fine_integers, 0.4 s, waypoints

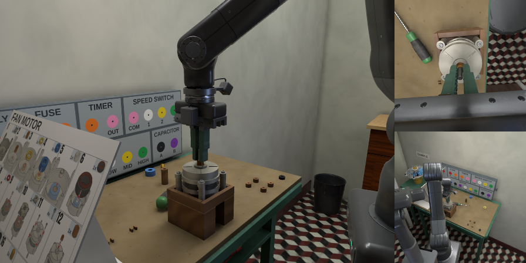R 489 71 180, 0 0 -100, -96 27 0, 9. Base. Camera 243 608 381, 41 -88 -24, -91 -42 -1
48876,7125,17970,18999,-24976,25,926,0,0,0

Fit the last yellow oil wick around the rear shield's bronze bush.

49292,6124,22489,18989,-24962,14,961,1,-6,-1
